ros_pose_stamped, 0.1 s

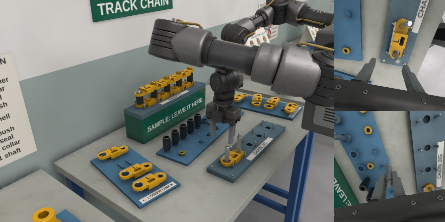R 530 -87 151, 1 0 -100, -100 -5 -1, 15. L 393 161 133, 1 0 -100, -100 -2 -1, 62. Base. Camera -112 947 667, 64 -65 -42, -73 -68 -4
right_pose: {position: {x: 0.5297, y: -0.0868, z: 0.1508}, orientation: {x: -0.723, y: 0.690, z: -0.002, w: 0.004}}
right_gripper: {position: 0.0150}
left_pose: {position: {x: 0.3926, y: 0.1614, z: 0.1335}, orientation: {x: -0.715, y: 0.699, z: -0.004, w: 0.003}}
left_gripper: {position: 0.0617}
base: {forward: 0.0000, left: 0.0000, turn_left: 0.000}

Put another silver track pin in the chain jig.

right_pose: {position: {x: 0.4672, y: -0.0589, z: 0.1506}, orientation: {x: -0.724, y: 0.690, z: 0.001, w: 0.001}}
right_gripper: {position: 0.0000}
left_pose: {position: {x: 0.4221, y: 0.2278, z: 0.1392}, orientation: {x: -0.701, y: 0.713, z: -0.004, w: 0.002}}
base: {forward: 0.0002, left: 0.0000, turn_left: 0.000}
